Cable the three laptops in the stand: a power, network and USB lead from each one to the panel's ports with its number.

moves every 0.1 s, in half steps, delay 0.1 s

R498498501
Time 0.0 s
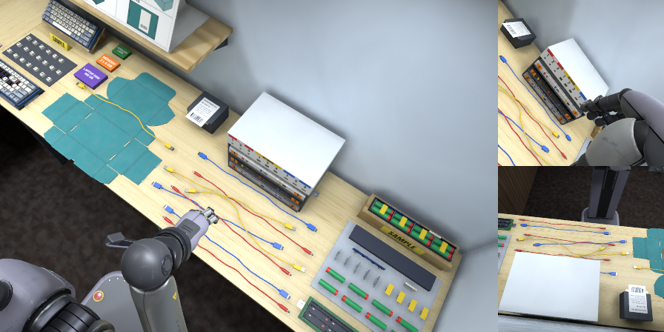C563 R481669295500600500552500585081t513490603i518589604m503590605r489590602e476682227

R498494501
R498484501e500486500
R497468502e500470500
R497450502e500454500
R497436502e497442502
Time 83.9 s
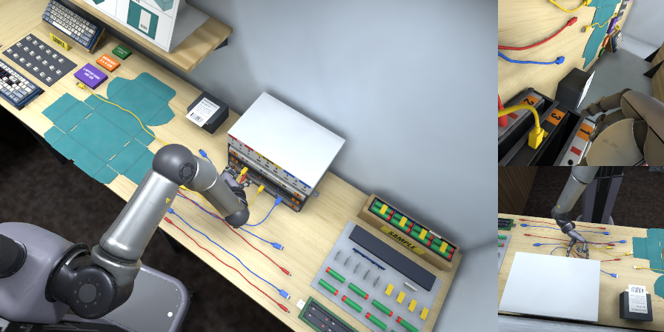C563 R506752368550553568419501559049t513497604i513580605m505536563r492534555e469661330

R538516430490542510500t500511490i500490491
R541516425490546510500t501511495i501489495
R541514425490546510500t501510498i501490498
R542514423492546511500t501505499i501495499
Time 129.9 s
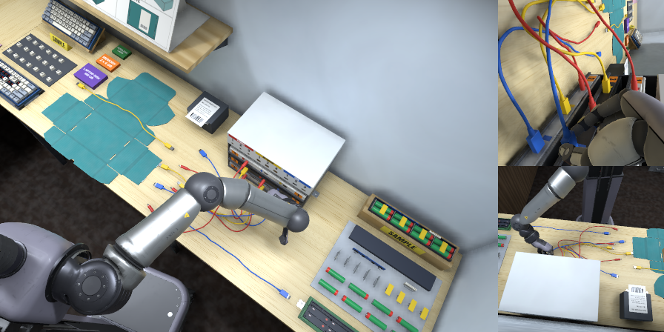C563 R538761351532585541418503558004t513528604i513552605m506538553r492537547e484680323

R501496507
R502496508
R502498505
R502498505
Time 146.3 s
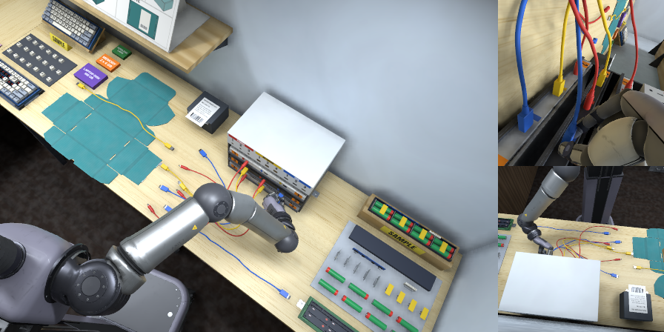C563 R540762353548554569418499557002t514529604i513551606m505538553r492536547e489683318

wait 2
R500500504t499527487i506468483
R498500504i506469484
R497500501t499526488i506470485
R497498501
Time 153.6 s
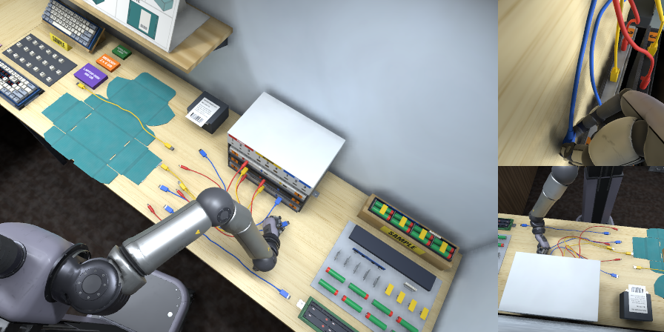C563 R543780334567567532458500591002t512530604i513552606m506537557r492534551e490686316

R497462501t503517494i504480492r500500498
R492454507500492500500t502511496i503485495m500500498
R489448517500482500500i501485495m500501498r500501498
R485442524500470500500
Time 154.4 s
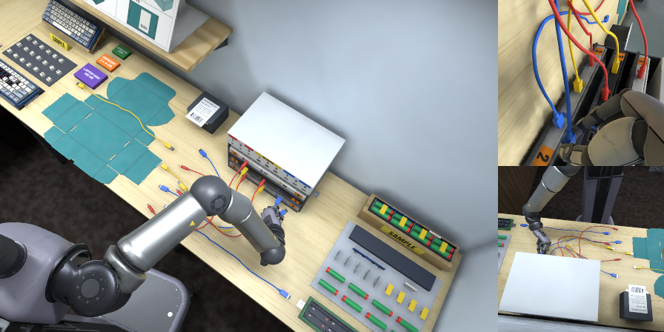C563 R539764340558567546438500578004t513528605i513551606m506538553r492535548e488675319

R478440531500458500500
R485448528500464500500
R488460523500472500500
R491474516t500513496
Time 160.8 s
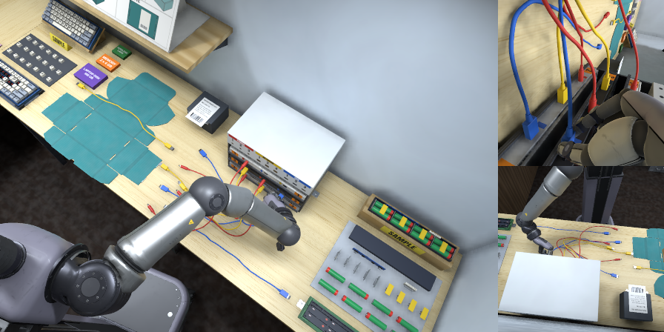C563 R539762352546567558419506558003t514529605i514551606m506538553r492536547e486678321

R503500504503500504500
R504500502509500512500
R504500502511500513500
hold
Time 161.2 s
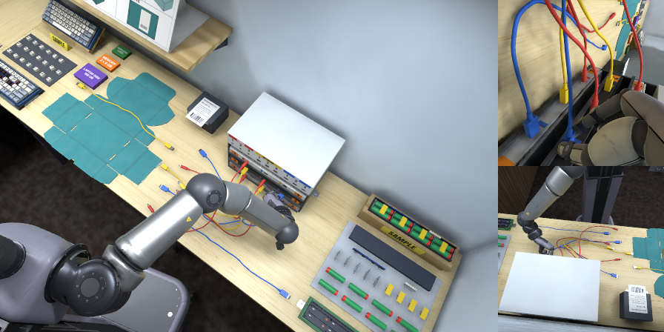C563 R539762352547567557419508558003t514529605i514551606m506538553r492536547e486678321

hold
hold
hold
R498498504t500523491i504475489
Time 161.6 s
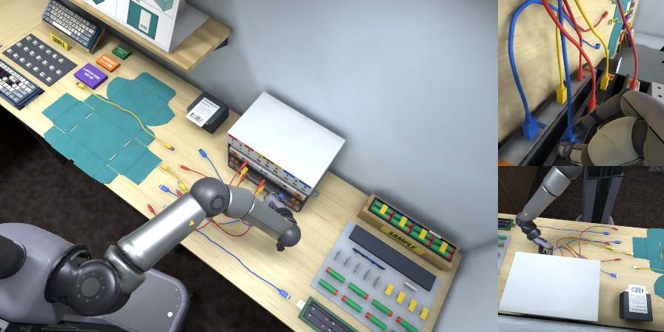C563 R539762352544567560419502558003t514529605i514551606m506538553r492536547e487679319

hold
R495496504
hold
R495496504t500522491i504476490
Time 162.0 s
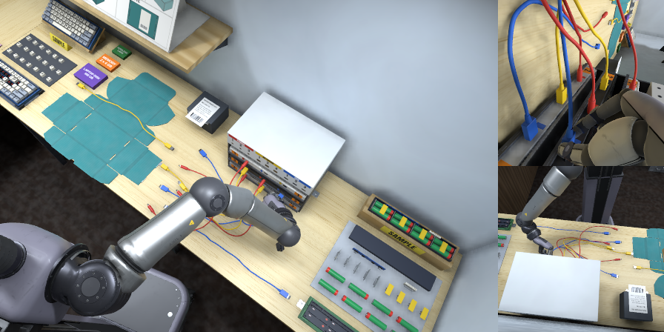C563 R539762352544567560419502558003t514529605i513551606m506538553r492536547e487679320

hold
R497496505
hold
R499498506t502516494i501482493
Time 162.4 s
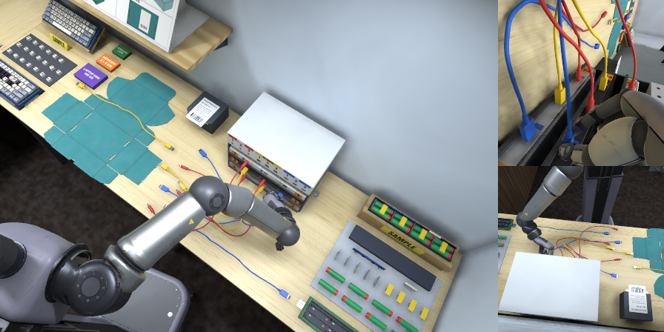C563 R538762352544567560419502558003t512529605i515551607m506538553r492536547e487678320

Rt502517493i501481492
Rt503520492i502479491
R502500505t503523491i503477490
R503500504t503522492
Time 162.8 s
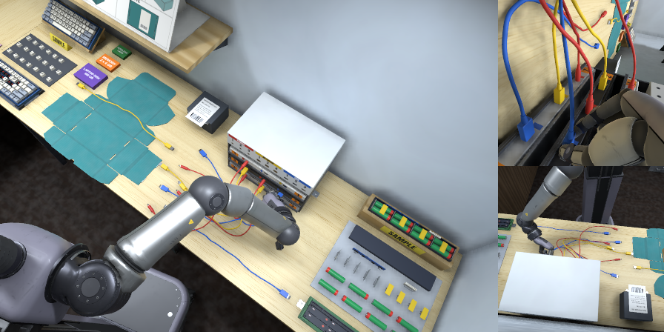C563 R538762352544567560419502558003t512528605i513551606m506538553r492536547e487678320

hold
hold
hold
R501500503503498499500t503531485i504470484
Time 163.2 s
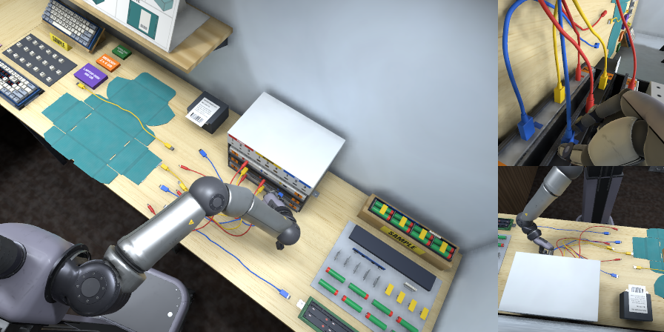C563 R538762353544567560419502558003t513528605i515551606m506538553r492536547e487679320

R502500505505498496500t503534482i504467481
R503500506506498497500t504534482i505466481
R506500510504498497500
R508500511503496499500
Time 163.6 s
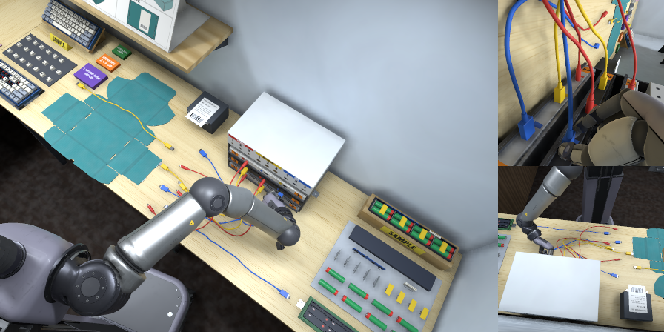C563 R539762353544565561418502557002t513529605i514551606m506538553r492536547e487679320

R509500512
hold
hold
hold
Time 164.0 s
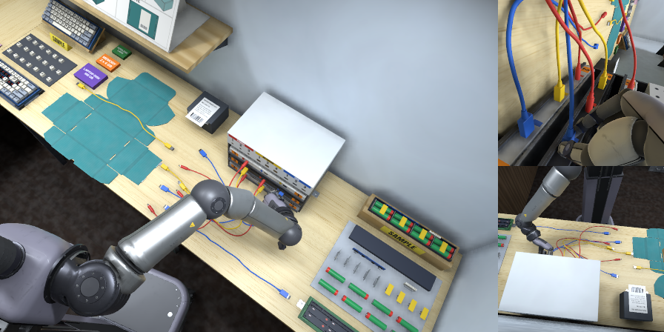C563 R539762353543565563417501556002t514530604i513551606m506538553r492536547e488681319

hold
R506500510t503534481i507464479
R508500514500498500500i508463478
R512500516500496500500
R512500516
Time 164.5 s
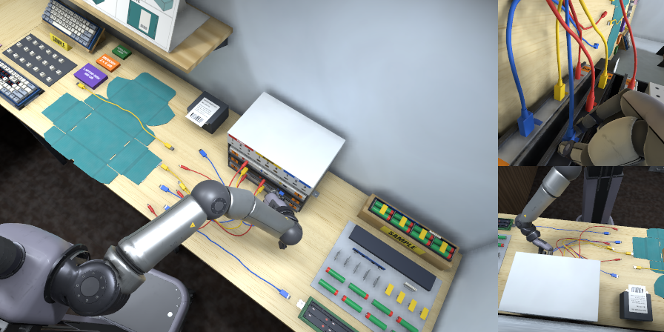C563 R540762354543565563417501555002t514530604i513551606m506538553r492536547e488681319

hold
R509500516
R507500515501500498500
hold
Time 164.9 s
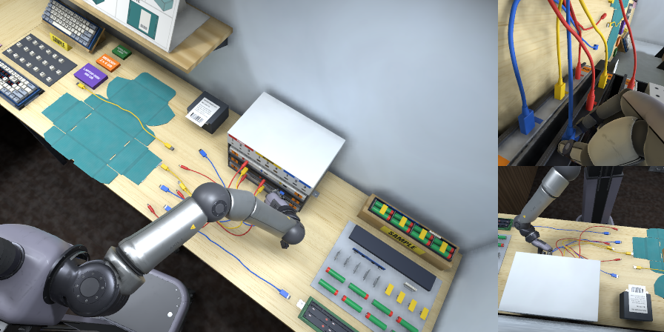C563 R540762354542565563416501554002t515530604i513552606m506538553r492536547e488682318

hold
R502502505
R497502501t500527487i506470485
R496502500t500510497i502489497
Rt500499500i500501500
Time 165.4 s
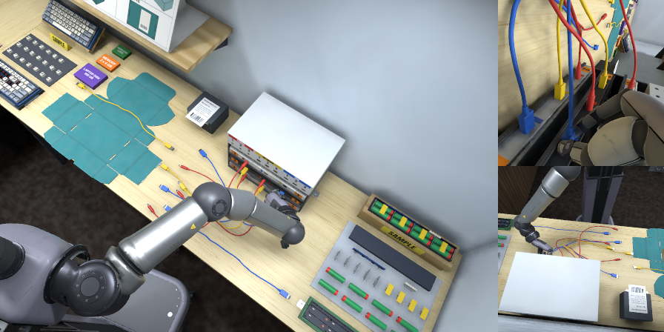C563 R540762354542565564416501554002t515530604i513552606m506538553r492536547e488682318

Rt501498500i500502500
R499500502t501497500i500503500
Rt501497499i500504499
Rt499494500i500505499m500498503r500499504
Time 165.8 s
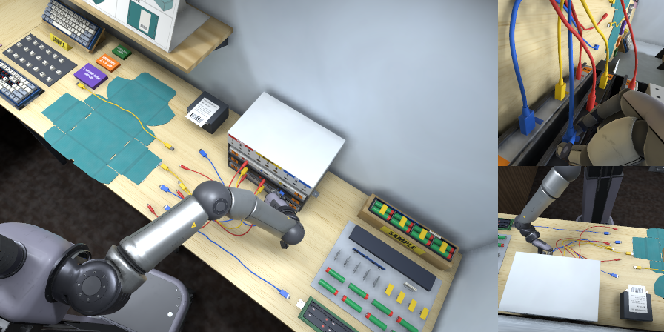C563 R540762354542565564416502554007t515527605i513554607m506538553r492536547e488681318

Rt498495500i500503499m500498504r500498505
Rm500498506r500498506
Rt498499500i500499500m500500505r500499505
Rm499501505
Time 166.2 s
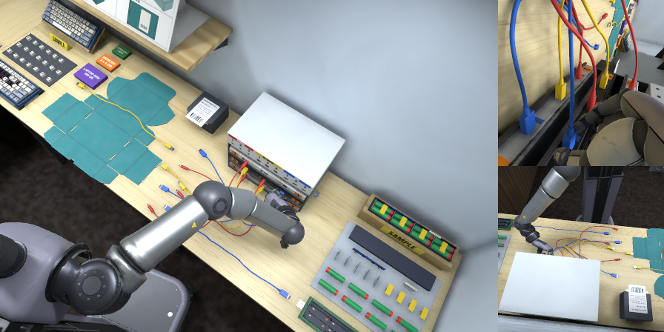C563 R540762354542565564416502554012t514522605i513558605m506536557r492534552e488682318

R496492498r500500502
R496486495m500500502
R492476493m500500501
R489468487
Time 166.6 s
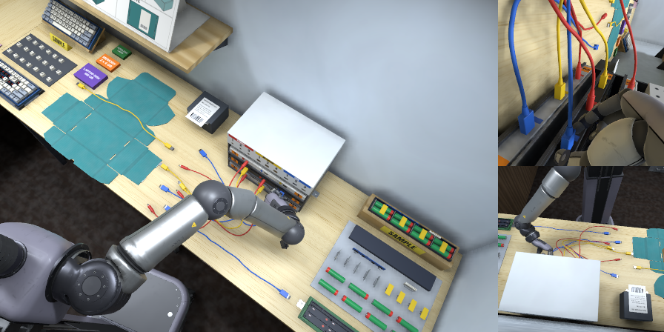C563 R540761354542565564416502554013t513521604i513557606m505536561r492534555e488681318

R485460481
R482458474t500498500i500502500
R485472469499508502500
R492490461496520503500
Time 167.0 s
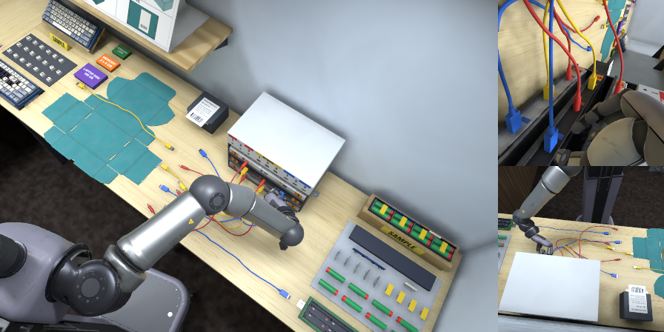C563 R538756351542565564416502554013t513521604i513557606m505536562r492534555e487675319

R497504451495530504500
R500510441494538506500
R502512433493542508500
R502510430493546508500
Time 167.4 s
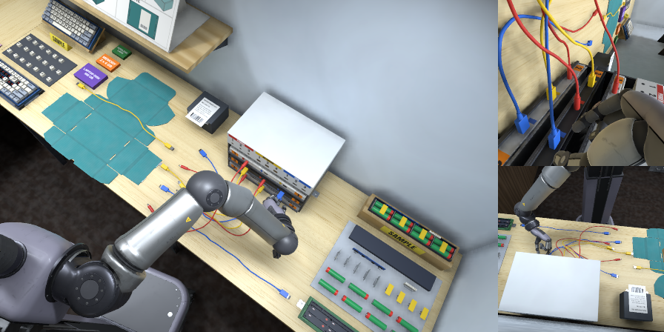C563 R538755343549567556425501566015t513520605i513559606m505536562r492534555e486671320

R504510427492546510500
R504510427492546510500
R504508427492546510500
R505508425494546511500
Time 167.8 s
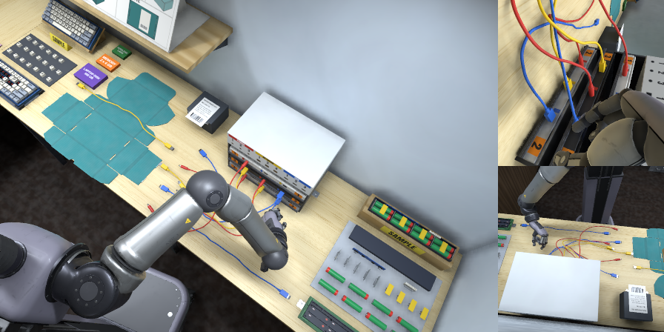C563 R539758331558572539444500583015t513520605i513559606m505536562r492534555e487668318

R504506427495546509500
R505508425497546510500
R506508426497546510500
R506508426497546510500
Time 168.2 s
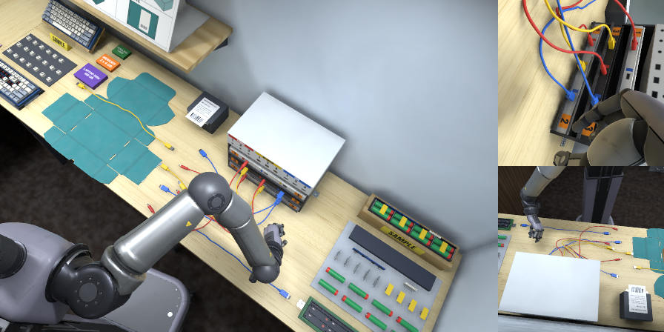C563 R540759320562575523465501594015t513520605i513559606m505536562r492534555e488665316

R505508428499546511500
R505510428499548511500
R507512429499548511500
R506514430500546512500
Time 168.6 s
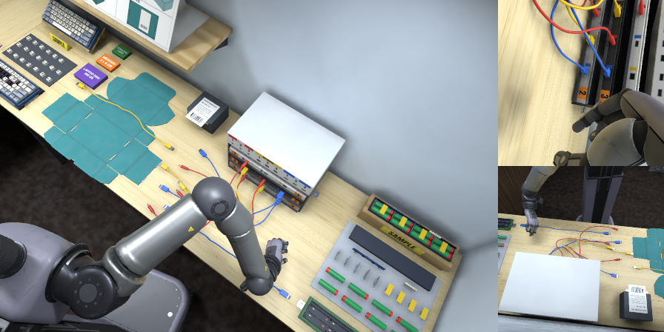C563 R541761305560580503495500600015t513520605i513559606m505536562r492534555e491664312

R507516433501546510500
R507520433501546510500
R508522436503546511500
R507526438503546511500
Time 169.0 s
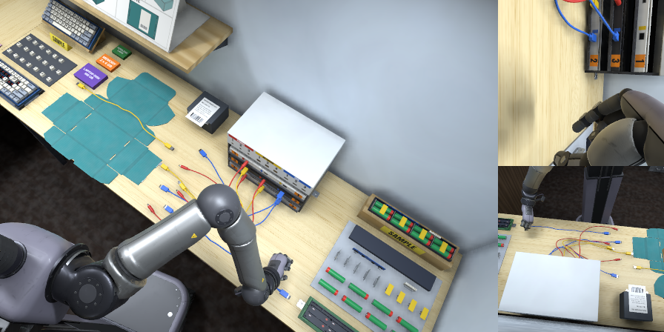C563 R543764295555583490518500598015t513520605i513559606m505536562r492534555e493665308

R507528442504546509500
R505530446504542509500
R504528455503536506500
R503524465503528504500
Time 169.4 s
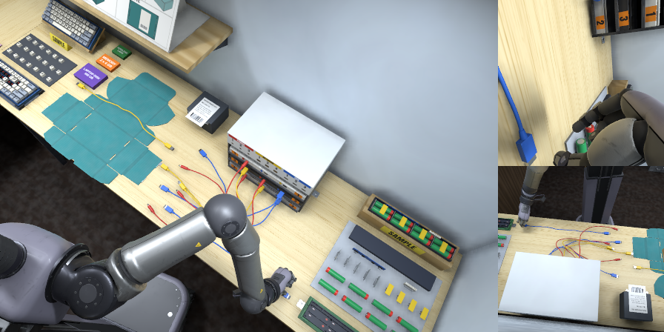C563 R544769283544587477546500589015t513520605i513559606m505536562r492534555e497667304

R502516480503518504500
hold
R499500497500504500500
hold
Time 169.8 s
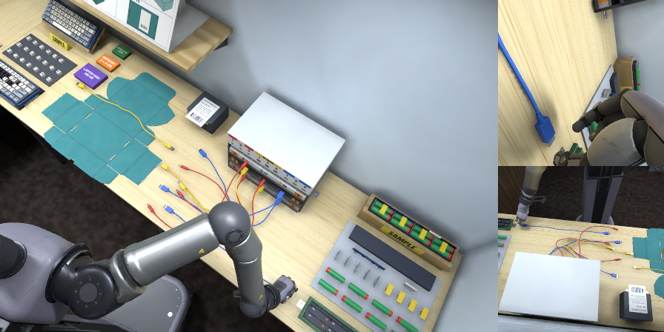C563 R544773278538588473557500582015t513520605i513559606m505536562r492534555e499669301

hold
hold
R494502503495500493500
R492506507490498485500
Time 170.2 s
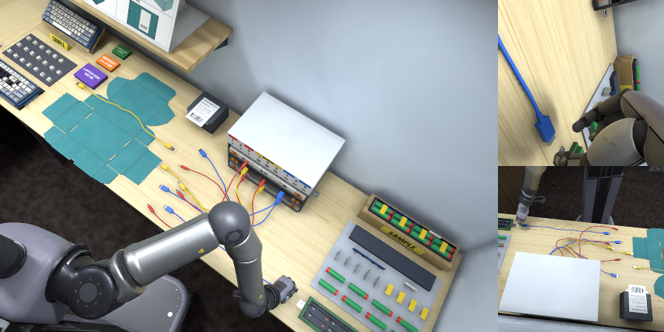C563 R544773278538588473558500582015t513520605i513559606m505536562r492534555e499669301

R486510513483498477500
R485512515480498471500
R483514514479498468500
R484514512480498471500
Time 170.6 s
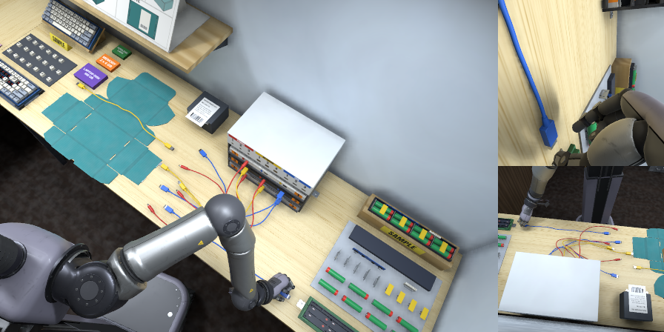C563 R543774279548581467557500582015t513520605i513559606m505536562r492534555e496673307

R486512508481500476500
R490512506487500482500
R493514505492500489500
R494518503
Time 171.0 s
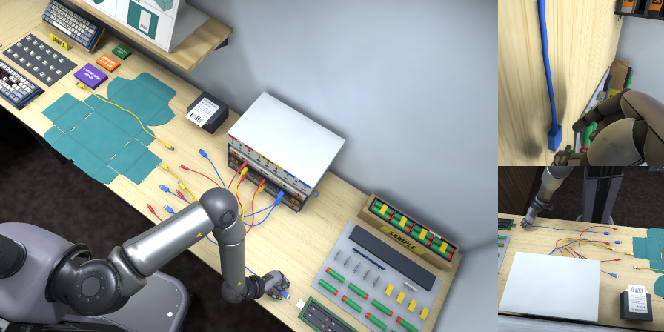C563 R542776281560568458557500582015t513520605i513559606m505536562r492534555e492680313

R496520503
R497520501
R498514499
hold
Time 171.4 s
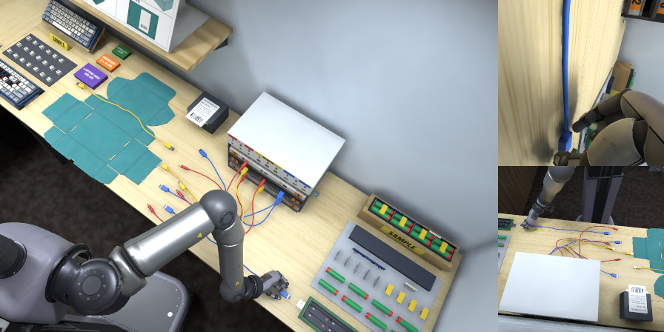C563 R541780281561567458557500582015t513520605i513559606m505536562r492534555e492684314

hold
hold
Rt500505500i500494500
hold
Rt500505500i500493500
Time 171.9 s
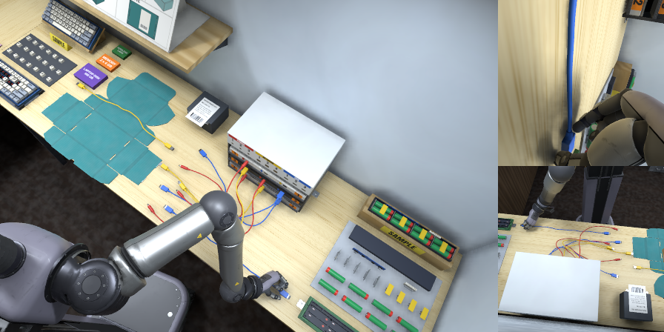C563 R541780281561567458557500582015t512520604i513559606m505536562r492534555e492685314

Rt501505500i501492499
Ri501492499
Rt500504500i501492499
Rt500505500i501493500
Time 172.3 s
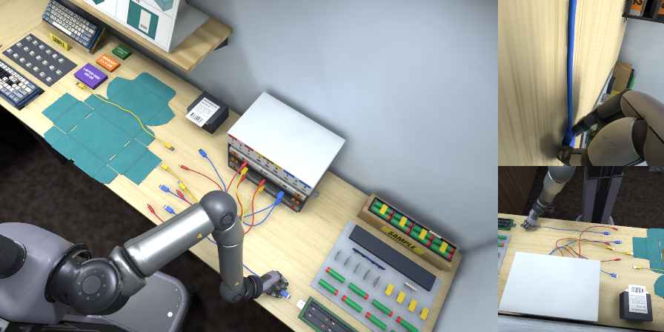C563 R541780281561567458557500582006t512526605i513553606m505536562r492534555e492685314

Rt501504499i501494498
Rt502512496i503486495m500500498r500500499
Rt502520492i504478490m500500497r500500497
Rt503522491i505477490
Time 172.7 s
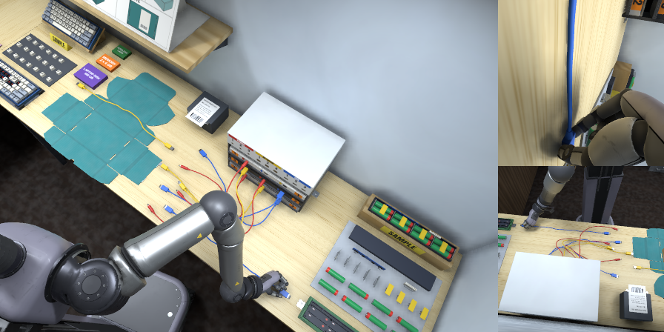C563 R541780281561567458557500583004t512527605i513552606m505536562r492534555e492685314

Rt502522491i504476489m500500497
R498498499m500500497r500500498
R498490499t502519493i504478491r500500498
R497478501t503521491i505476489m500500497r500500498
